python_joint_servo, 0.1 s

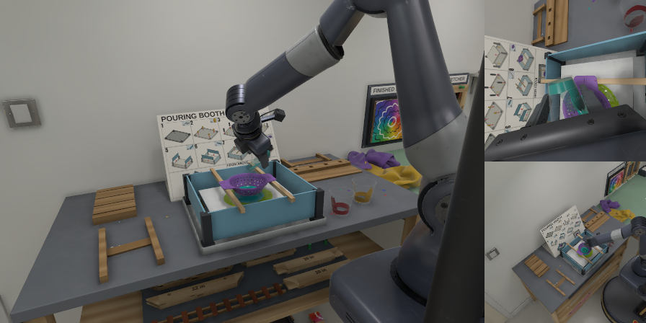R joints -39 29 92 -47 56 142, 506 186 171, 52 -36 -77, -85 -32 -42, 58. Torso joints 499. Base. Camera -238 467 443, 90 -28 -34, -31 -95 -4
arm.servo_j([-0.679, 0.510, 1.612, -0.823, 0.978, 2.474])
arm.gripper.move(0.058)
torso.move(0.499)
base.move(0.000, 0.000, 0.000)

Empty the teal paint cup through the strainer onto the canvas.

arm.servo_j([-0.593, 0.465, 1.640, -0.665, 0.845, 2.363])
arm.gripper.move(0.055)
